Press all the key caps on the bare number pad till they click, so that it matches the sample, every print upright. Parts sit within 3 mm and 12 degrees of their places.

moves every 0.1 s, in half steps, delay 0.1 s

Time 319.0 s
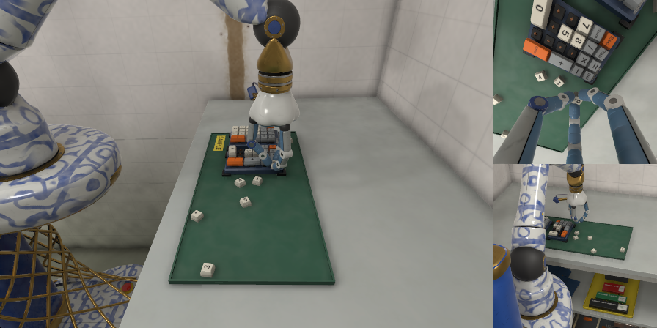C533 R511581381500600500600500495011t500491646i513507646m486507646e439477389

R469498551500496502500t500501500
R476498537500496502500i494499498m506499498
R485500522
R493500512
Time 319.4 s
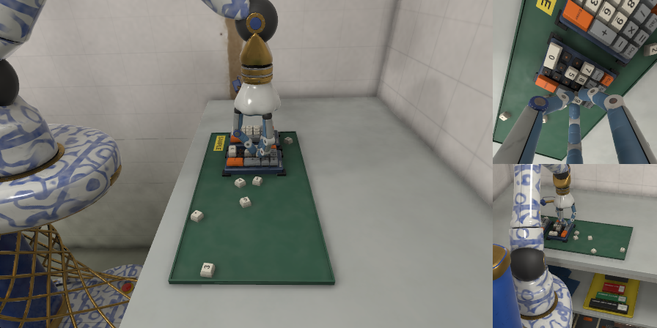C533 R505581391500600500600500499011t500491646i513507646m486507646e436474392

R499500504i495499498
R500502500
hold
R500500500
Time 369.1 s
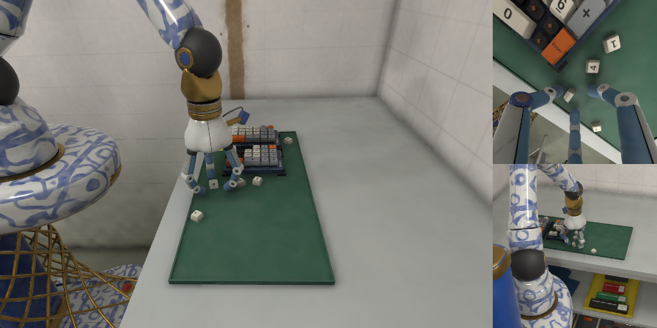C533 R483590370500600500525500403044t500470647i526515647m474515647e429470392

R502500489
R502498491
R504498491
R504496491
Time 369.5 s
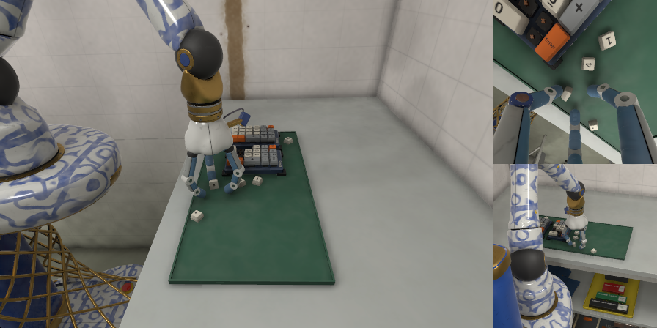C533 R483590368500600500526500403044t500470647i526515647m474515647e430470391

R502496491
R502496491
R502496491
R502496491
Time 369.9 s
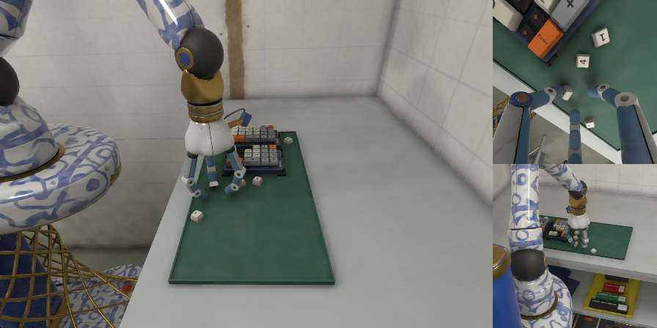C533 R484589366500600500526500403044t500470647i526515647m474515647e430470390

R502496489
R504498489
R504498491
R502498493
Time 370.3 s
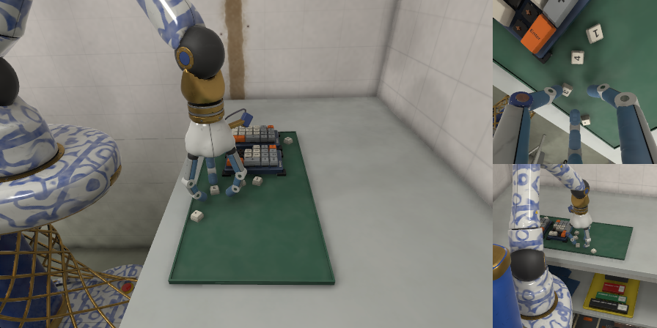C533 R485589364500600500526500403044t500470647i526515647m474515647e431470389

R501498496
R500498498
hold
hold
R500494502
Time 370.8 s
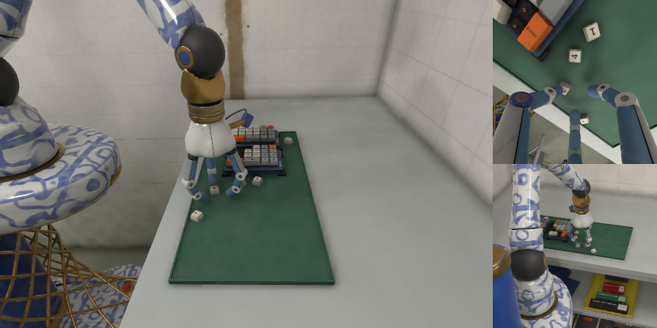C533 R485589363500600500526500403044t500470647i526515647m474515647e431470389

R499488504
R498486507
R496488509
R495492514
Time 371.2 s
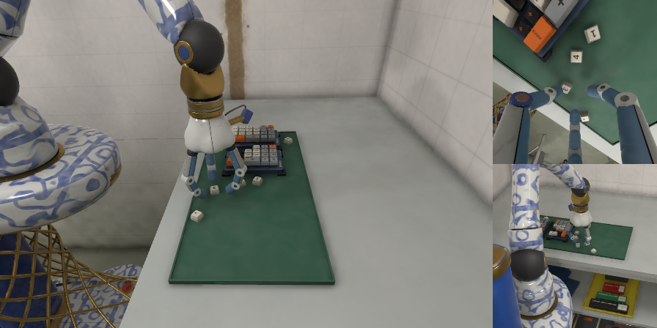C533 R484586365501600500526500403044t500470647i526515647m474515647e428468389

R494496520
R496498517
R498500511
R499500504
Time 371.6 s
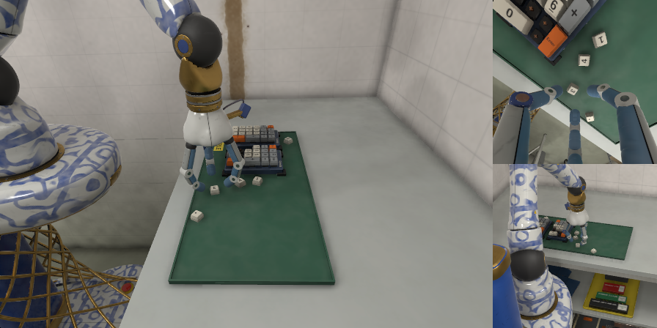C533 R483585368500600500526500403044t500470647i526515647m474515647e427468391

hold
hold
R500500500500496502500t500503500i497498500m503498500
R500500500500490502500t500503499i496497499m504498499
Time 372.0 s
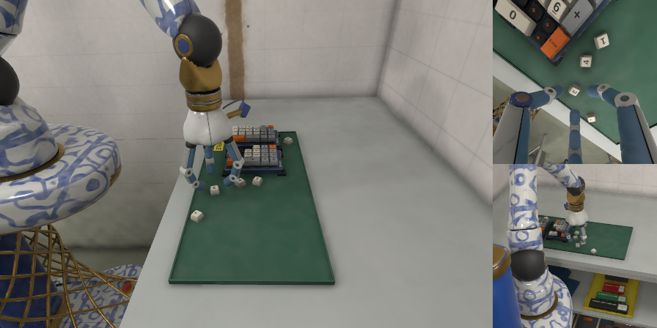C533 R483585368500600500527500404043t500471647i525515647m474515647e427468391

R500500500500480500500t500507498i492495497m508495497
R498500499500474500500t500501500i498499500m501499500
R497500497500476500500t500504499i495497498m505497498
R498500499500480500500t500498501i503502501m498502501
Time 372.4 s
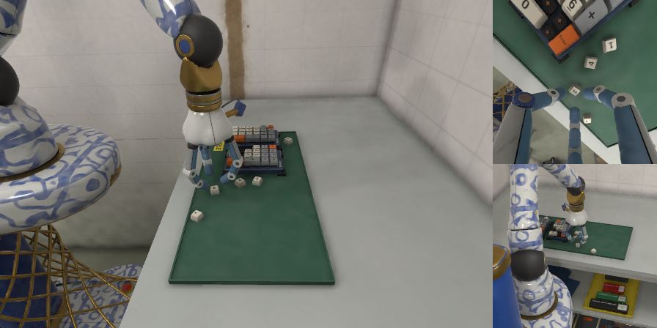C533 R483586368500600500542500409033t500475646i520512646m479512645e427467389

R498504500500486500500m498501501
R500508500
R500508500500498500500
R500506500e504504507
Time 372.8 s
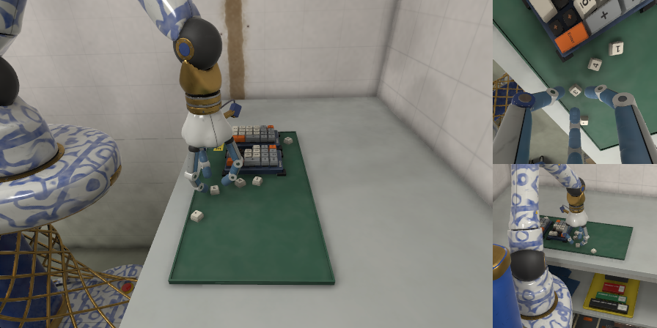C533 R483587368500600500548500412037t500474646i523513646m477513646e428468389

hold
hold
hold
R500510500t500504500i497498500m504498500
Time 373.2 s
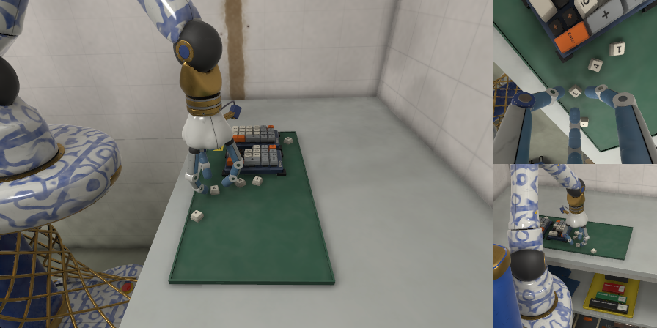C533 R483587368500600500548500412037t500474646i523513646m477513646e428468390

R500518500500502500500
R500518500t500504500m504498500
R500512500t500504500i497498500m504498500
Rt500504500i497498500m504498500
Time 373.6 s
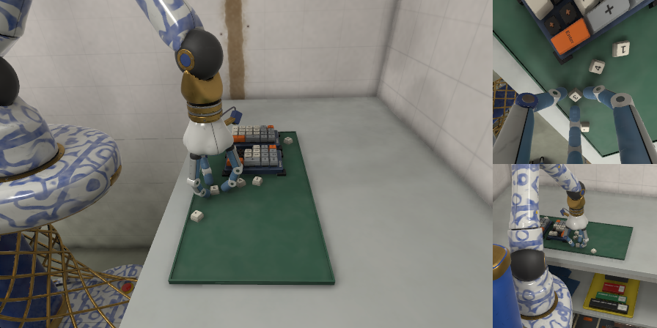C533 R483591368500600500547500412028t500478646i520511646m482511646e430470390

Rt500504500i497498500m504498500
Rt500504500i497498500m504498500
Rt500504500i497498500m504498500
Rt500504500i497498500m504497500
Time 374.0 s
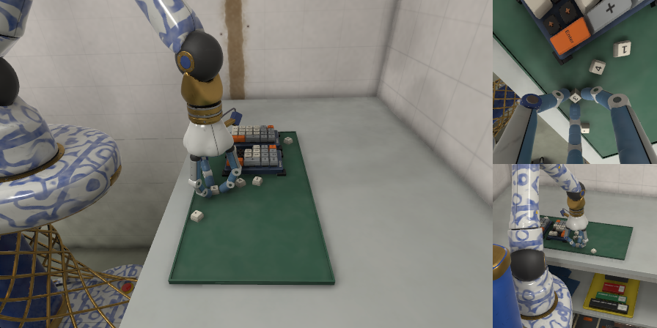C533 R483591368500600500547500412018t500484646i516509646m486508647e430470390

Rt500504500i496498500m504497500
Rt500501500i500501500m501499500
Rt500503498i496498498m505498497
hold
Rt500504498i495497498m506497497
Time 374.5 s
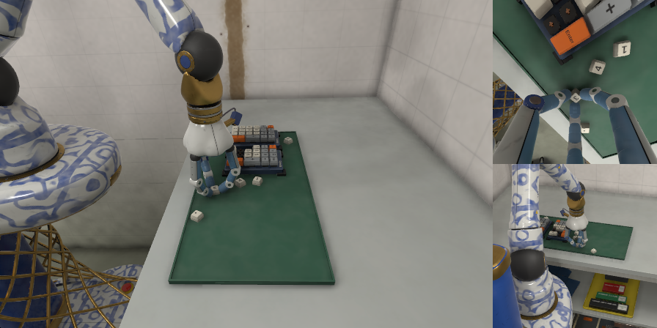C533 R483591368500600500547500412015t500485646i515508646m488507646e430470390

Rm505497498
hold
Rt500503499
hold
R500496500
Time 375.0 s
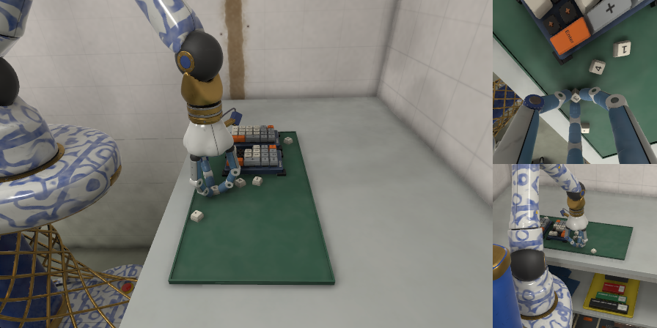C533 R483591368500600500547500412015t500486646i515508646m488507647e430470390

R500490500
R500480500
R500472500
R500468500500498500500
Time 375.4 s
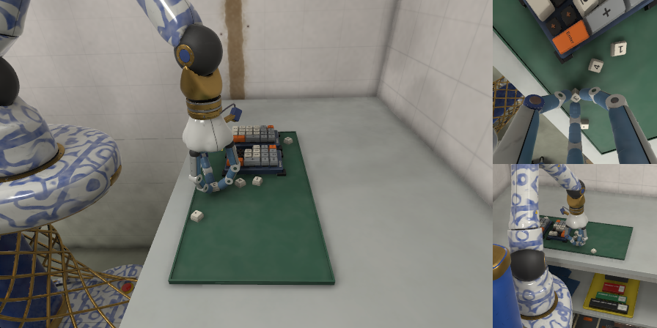C533 R483587368500600500548500412015t500486646i515508646m488507647e428468390

R503468503500494500500
R507474513500482500500
R511484520500466500500
R518492533500446500500
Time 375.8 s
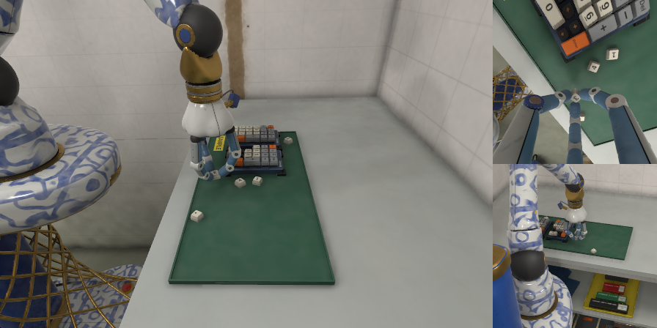C533 R484582371500600500560500420015t500486646i515508646m488507647e425466389

R524498541500432502500
R528500547500422502500
R531500550500416500500
R529500551502416500500
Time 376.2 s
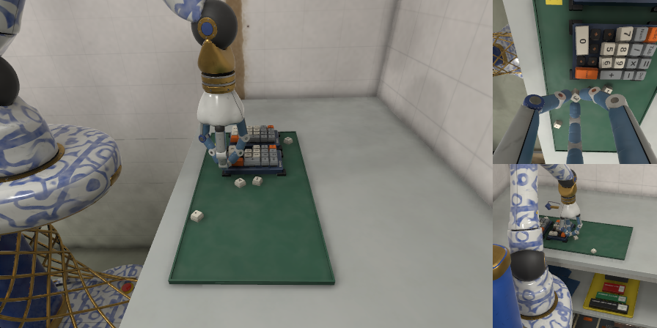C533 R490581381500600500594500466015t500486646i515508646m488507647e427467390

R526500549502420500500
R522500540500432500500
R518500531500448500500
R511500520502468500500
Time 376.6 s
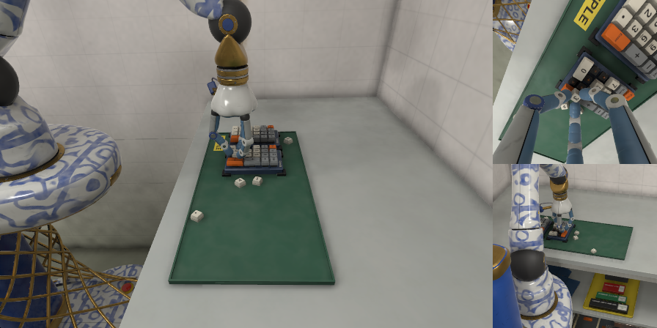C533 R495581390500600499598500517015t500486646i515508646m488507647e430469390

R504500509502484500500
R503500503
R502502501500498500500
hold
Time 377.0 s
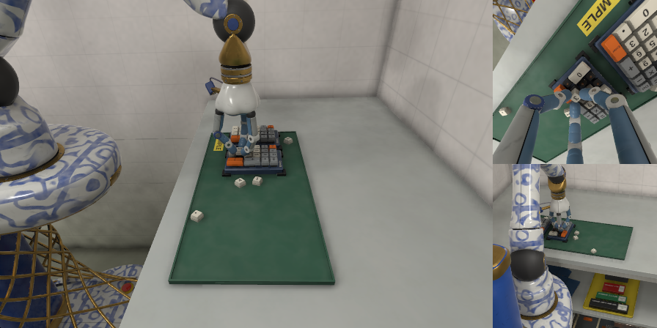C533 R496582392500600500597500525015t500486646i515508646m488507647e431470390

hold
Ri494499498
hold
hold
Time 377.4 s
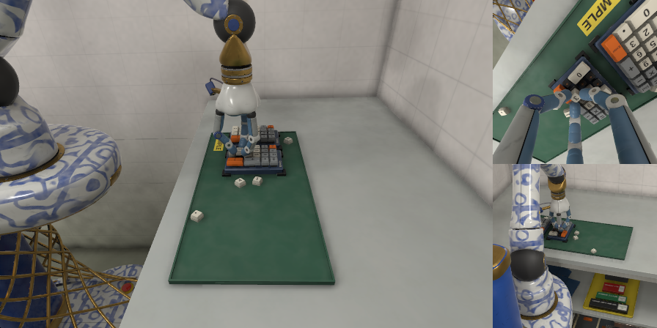C533 R496582391500600500597500525014t500486646i515509646m488507647e431470390

R498500499500504500500
R497502497500508500500
R500504498500506500500
R500504500
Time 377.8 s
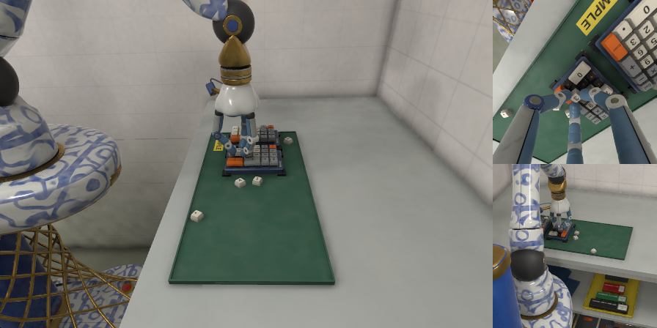C533 R496582391500600500598500521014t500486646i514509646m488507647e431470390

R500502500
hold
Rt500503499i495497498
hold
Rt500502499i497498498m504498498
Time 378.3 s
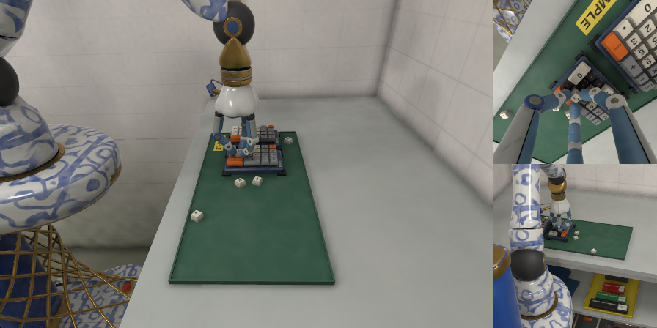C533 R496582391500600500598500521014t500486646i515508646m488507647e431470390

Rt500501500i499500500m501499500
Rt500499500i500501500m499500500
R500498500t500499500i501501500m499501500
Rt500498500i502501500m498501500
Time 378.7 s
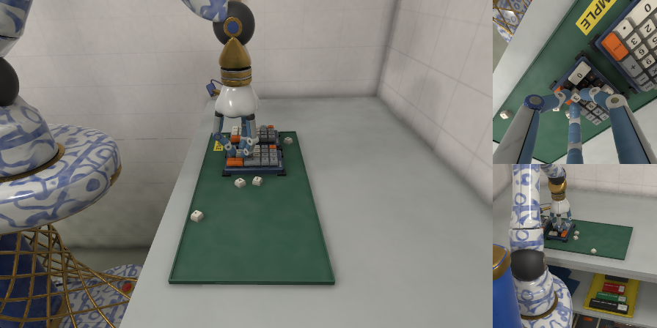C533 R496582391500600500598500521017t500485647i515509647m487507647e431470390

Rt500497500i502502500m498501500
Ri502501500m498501500
Ri500501500m497502500
Rt500499500i499499500
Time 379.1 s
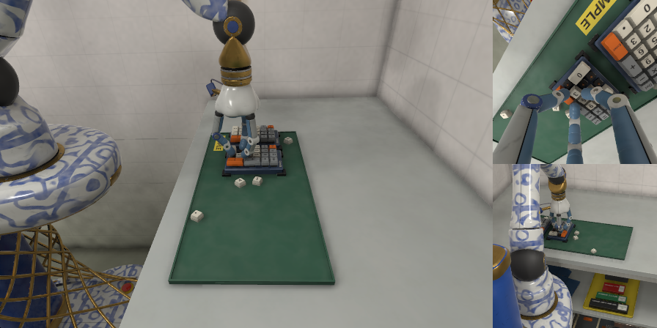C533 R496582391500600500598500521022t500482647i517510647m484509647e431470390

R500498500i499499500
R500496500m500500499
R500496500
hold
hold
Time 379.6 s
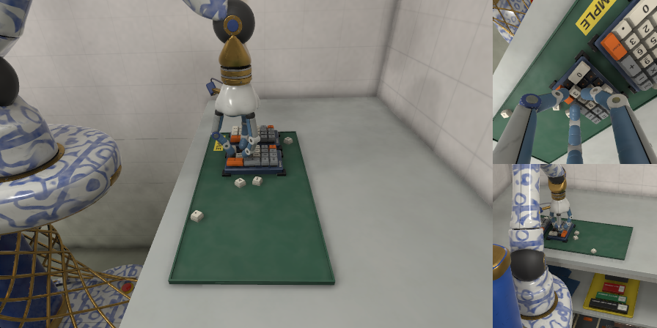C533 R496582391500600500598500521022t500481647i516510647m484510646e430470390

R499500502t500503500i498499500m502499500
R497500505t500505500i496497500m504498500
Rt500505500i496497500
Rt500505500i495497500m504498500
R500500500t500505500i495498500m504498500
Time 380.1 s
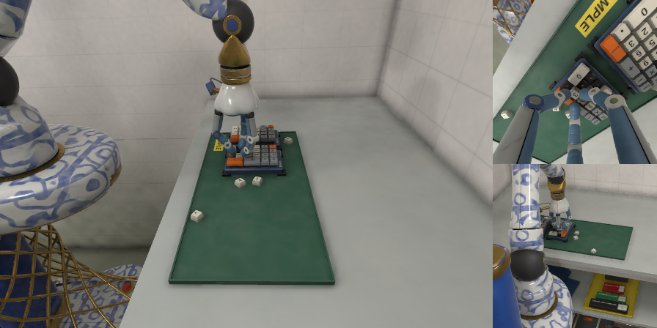C533 R495582392500600500598500521014t500486647i513507647m487508646e430470390

R500502500t500505500i495498500m504498500
R500504500t500505500i495497500m504497500
R500506500500502500500t500505500i495497500m504497500
R500504500500506500500t500505500i495497500m504497500
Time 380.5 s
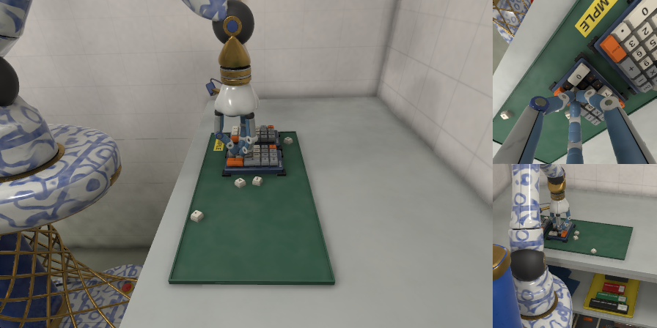C533 R495582392500600500598500521003t500492647i508505647m491505647e431470390

R500502500500512500500m505497500
R500504498500514500500t500504498i496498498m503498498
R500504498500514500500t500506497i493496496m506497497
R500508500
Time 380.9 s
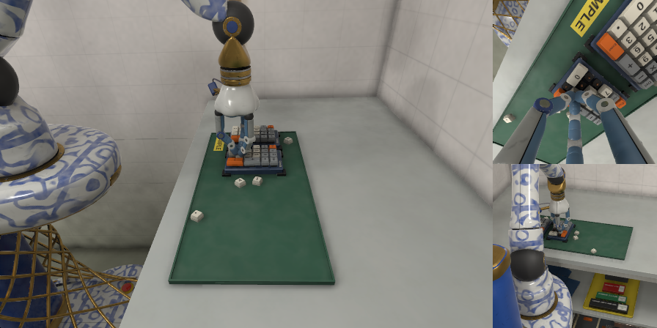C533 R495582392500600500599500513000t500493648i506504648m493504647e431470391

R500512500t500506497m506497497
R500514498
R500518498m506497497
Rt500505497
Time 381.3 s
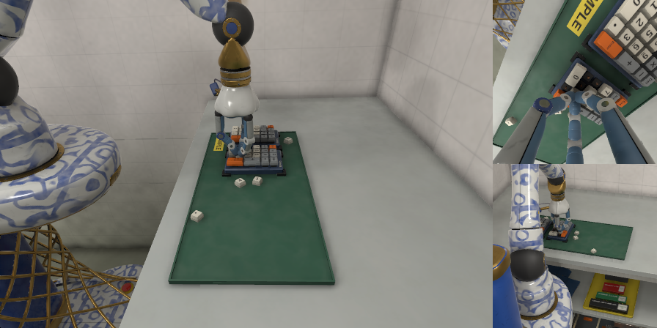C533 R496583392501600500599499511000t500493648i506503647m493504647e431470391

Rt500508496i492496496m508496496
Rt500512494i487493492m513493493
Rt500515493i484491490m515492491
Rt500514493
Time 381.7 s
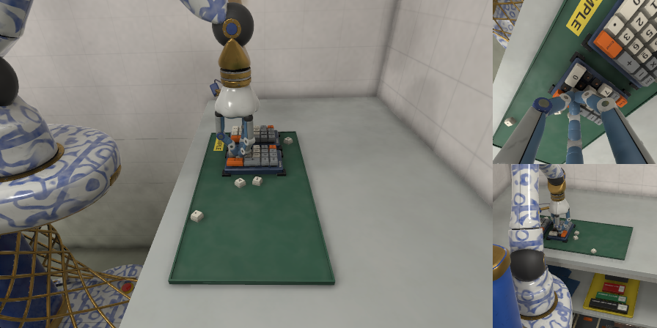C533 R496583392501600501599499511000t500493647i506503646m494503646e431470391

R500506498t500507495i491495494m508496494
R500498498498502500500t500494498i504502498m496502498
R496492493498506500500t500486499i513507500m488507500
R492490485500510500500t500485500i513507501m488507501
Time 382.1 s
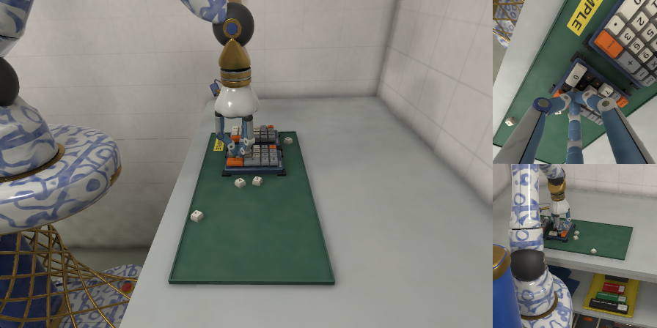C533 R495583392500600500600500509002t500491646i507504645m492504645e430470391

R485494462500522500500m490506502
R477496440500538500500
R467498415500554500500
R459500397500564500500i501501500e485486479
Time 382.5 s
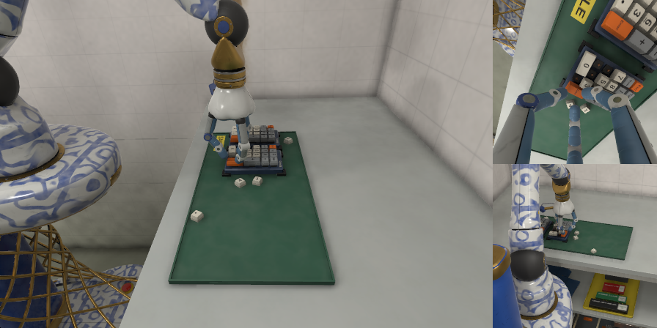C533 R491582381500600500599500487028t500478646i519511647m481511647e427467387

R455500391500568500500
R456500395500568500500
R462502410498556500500
R471508431498542500500
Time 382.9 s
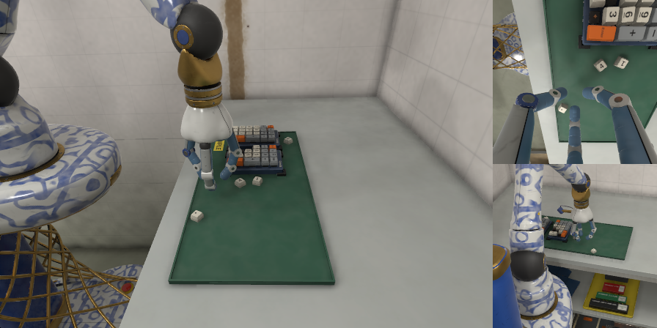C533 R482582358501600501580500441029t500478646i519511647m481511647e425465381

R483518457498528500500
R493524479500514502500
R496522493
R500514498
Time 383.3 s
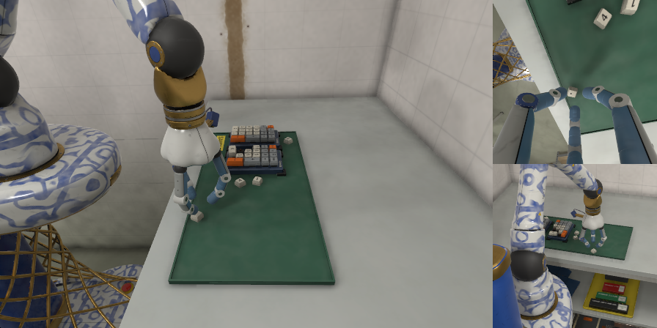C533 R479586350500600501568501427029t500478646i519511647m481511647e428467379

R500506500
hold
hold
R500510502
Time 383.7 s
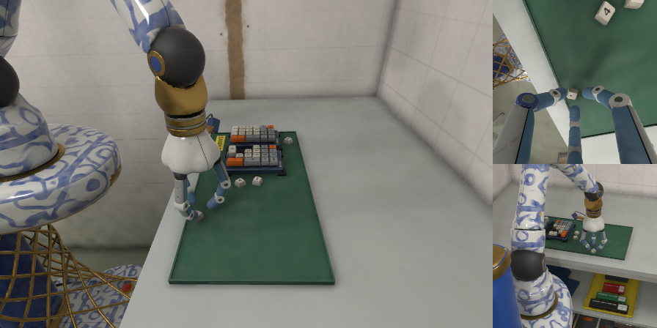C533 R479587350500600501569501427029t500478646i519511647m481511647e429467379

R500518500
R500518500
R500512500
hold
